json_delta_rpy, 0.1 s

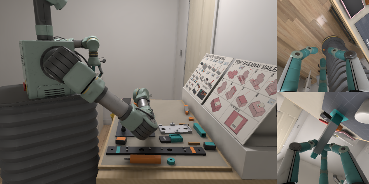R 573 111 111, 53 80 -27, -84 54 -5, 14, tips 0 -23 146, 3 9 142, -7 9 142. L 352 359 202, 0 0 -100, 72 -69 0, 32, tips 0 24 147, 21 -12 146, -21 -12 147. Base. Camera -100 -901 455, 52 81 -25, 84 -54 1

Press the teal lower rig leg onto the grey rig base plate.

{"right": {"position": {"x": -0.1, "y": 0.0, "z": -3.3}, "rotation": {"roll": -0.2, "pitch": -0.2, "yaw": 0.1}, "grip": 0.18}}
